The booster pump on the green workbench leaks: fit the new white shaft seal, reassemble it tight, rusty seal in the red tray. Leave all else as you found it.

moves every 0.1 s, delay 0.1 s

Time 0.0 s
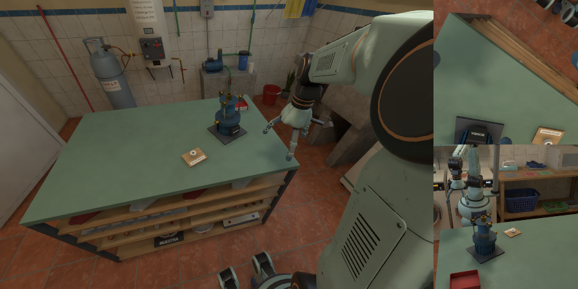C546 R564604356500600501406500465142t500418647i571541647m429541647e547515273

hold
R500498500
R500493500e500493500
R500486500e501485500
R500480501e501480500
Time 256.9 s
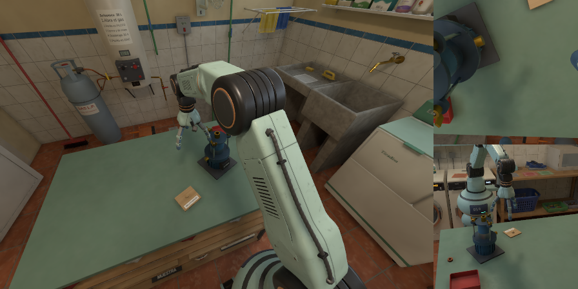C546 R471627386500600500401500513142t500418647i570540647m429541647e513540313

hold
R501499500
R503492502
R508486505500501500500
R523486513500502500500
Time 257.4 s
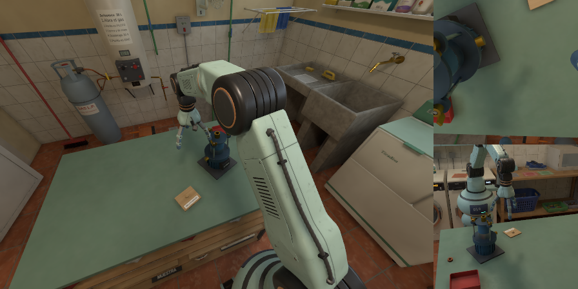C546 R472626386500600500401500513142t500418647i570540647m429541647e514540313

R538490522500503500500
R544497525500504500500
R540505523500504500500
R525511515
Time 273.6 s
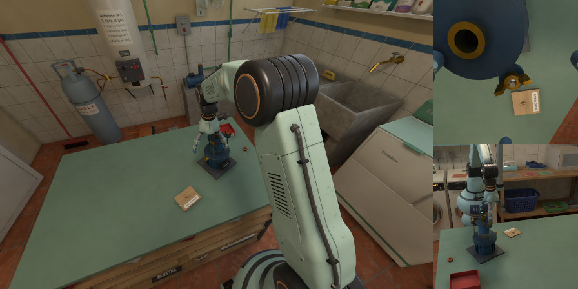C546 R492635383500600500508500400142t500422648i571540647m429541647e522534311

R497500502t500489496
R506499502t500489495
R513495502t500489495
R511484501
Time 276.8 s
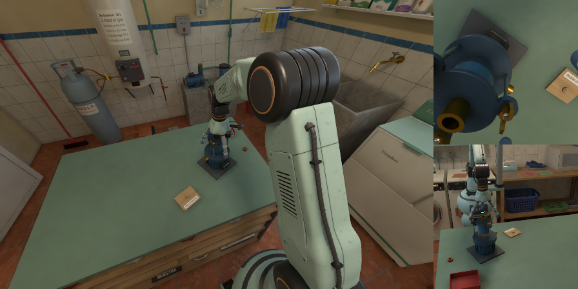C546 R503635382500600500434500425142t500408642i571540647m429541647e527531309

Rt500518508
Rt500520508
Rt500521508
Rt500522508
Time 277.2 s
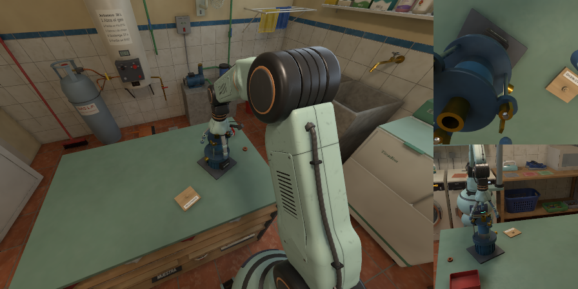C546 R503635382500600500433500425142t500410643i571540647m429541647e527531309

R496500497t500523508
R501500500t500524508
R508499504t500524507
R507489503t500521506
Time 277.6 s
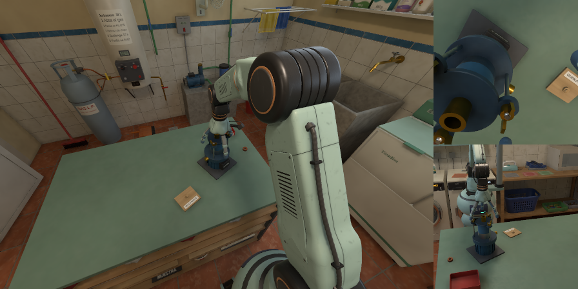C546 R504635383500600500433500425142t500416646i571540647m429541647e528531309

R501476501
R496471499500501500500t500507502
R491474497500504500500t500504501
R478481494500513500500t500489497
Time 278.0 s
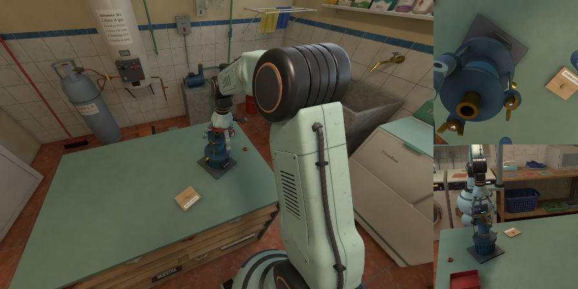C546 R506627384500600500433500426136t500434651i571540647m429541647e529529307

R462488490500522500500t500485496
R456497488500525500500t500487496
R457504488500525500500
R471509492500517500500
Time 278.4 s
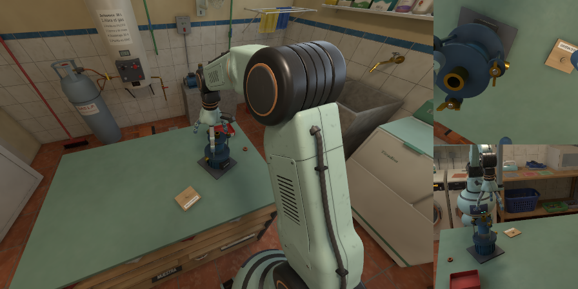C546 R492622380500600500415500447142t500421648i571540647m429541647e525529304

R487513496500508500500
R497510499
hold
R500500500
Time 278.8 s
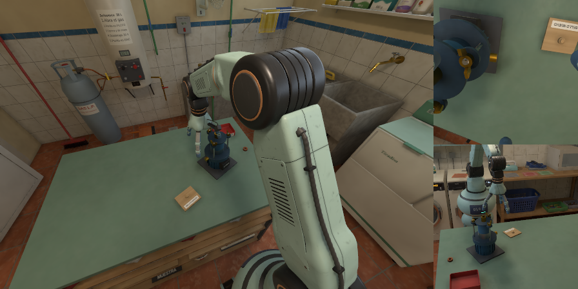C546 R484626378501600500408501462142t500418647i570540647m429541647e521531305

hold
hold
R496503504
R491506507
R491510507
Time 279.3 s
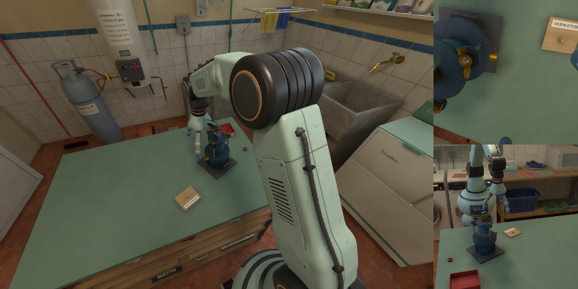C546 R483626378500600500408500462142t500418647i570540647m429541647e520531306

R494513504
R498516501
R500518500
R503513495
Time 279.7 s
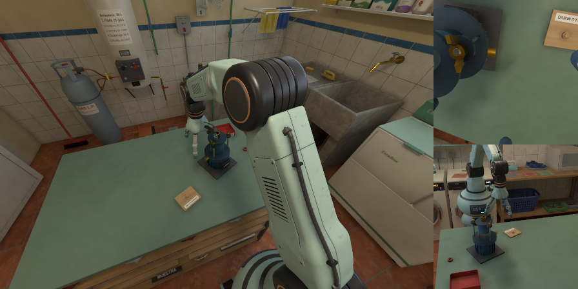C546 R481632380500600500408500462142t500418647i570540647m429541647e518535309

R506505489
R505500485
R501500484
R495500487
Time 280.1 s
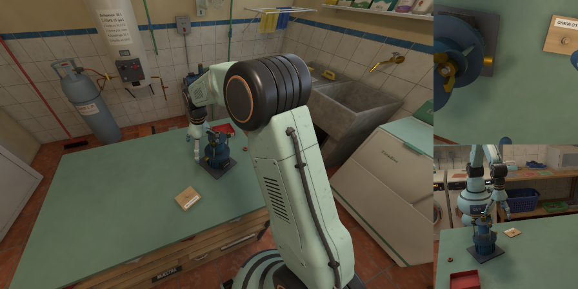C546 R482635376500600500408500462142t500418647i571540647m429541647e519533307

R489500488
R490500491t500505502
Rt500509504
Rt500513505
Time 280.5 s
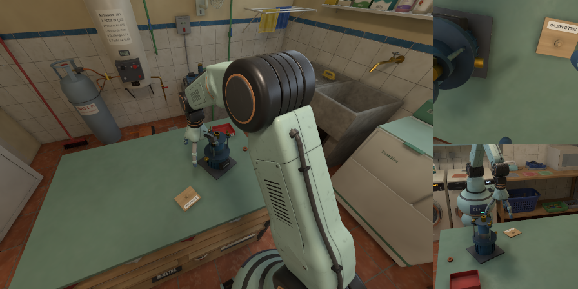C546 R480635372500600500408500461142t500409643i570540647m429541647e518532305

Rt500515506
Rt500517507
Rt500518507
R496500497t500519507
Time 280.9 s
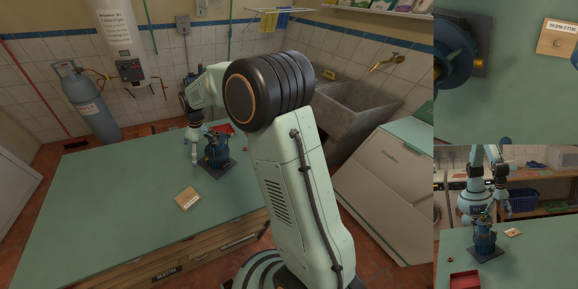C546 R480635372500600500408500461142t500410643i570540647m429541647e518532305

Rt500520507
Rt500520507
Rt500521507
Rt500521507
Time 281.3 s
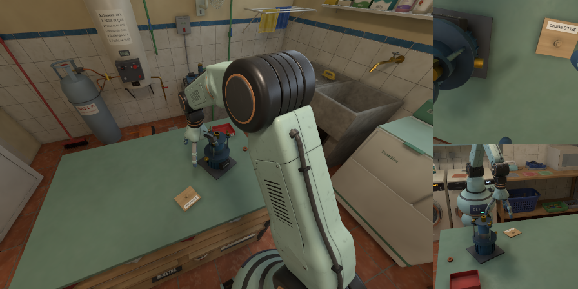C546 R480635372501600500408501461142t500413644i570540647m429541647e518532305

Rt500522507
Rt500522507
hold
Rt500522506
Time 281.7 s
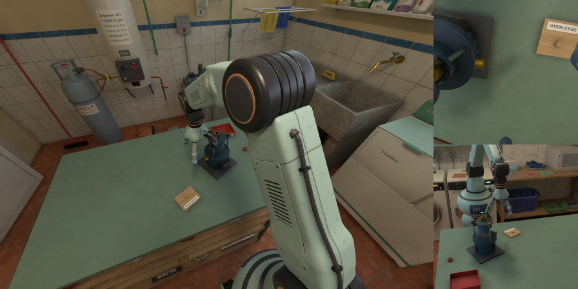C546 R480635372501600500408501461142t500415646i570540647m429541647e518531305

Rt500518505i498499500m502499500
R499501500t500506502i490494500m510494500
R506500504t500503501i490494500
R507490505t500501500i491495499m509495499
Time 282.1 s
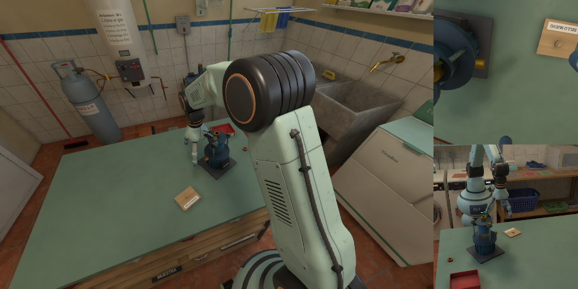C546 R481635373501600500408501461142t500418646i567538647m433539647e518531305

R504477503t500499500i491495500m509495500
R504470502i490494500m510495500
R505471504i489494500m510494500
R515475513i490494500m509495500
